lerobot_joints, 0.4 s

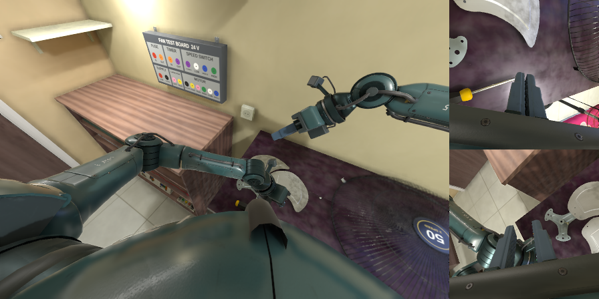R joints 98 50 -99 109 -68 49 8, 456 -76 1090, 10 63 -77, 71 -59 -39, 24. L joints 60 12 -97 94 60 -45 -124, 360 -137 859, 3 -57 -82, -51 -72 48, 2. Torso joints 470. Base. Head 11 49. Camera 106 16 1396, 65 13 -75, 20 -98 0
{"right_j1.pos": 98.1, "right_j2.pos": 49.8, "right_j3.pos": -99.3, "right_j4.pos": 109.2, "right_j5.pos": -67.5, "right_j6.pos": 49.4, "right_j7.pos": 7.6, "right_grip.pos": 22, "left_j1.pos": 60.4, "left_j2.pos": 11.8, "left_j3.pos": -96.7, "left_j4.pos": 93.6, "left_j5.pos": 60.4, "left_j6.pos": -45.4, "left_j7.pos": -123.9, "left_grip.pos": 2, "t1.pos": 470.5, "forward.pos": 0.0, "left.pos": 0.0, "turn_left.pos": 0.0, "pan.pos": 11.5, "tilt.pos": 48.7}

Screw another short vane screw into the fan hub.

{"right_j1.pos": 90.1, "right_j2.pos": 46.9, "right_j3.pos": -95.6, "right_j4.pos": 103.4, "right_j5.pos": -64.3, "right_j6.pos": 46.1, "right_j7.pos": -19.5, "right_grip.pos": 22, "left_j1.pos": 57.8, "left_j2.pos": 21.8, "left_j3.pos": -86.9, "left_j4.pos": 95.0, "left_j5.pos": 73.7, "left_j6.pos": -46.0, "left_j7.pos": -110.1, "left_grip.pos": 0, "t1.pos": 470.5, "forward.pos": 0.0, "left.pos": 0.0, "turn_left.pos": 0.0, "pan.pos": 11.5, "tilt.pos": 48.5}
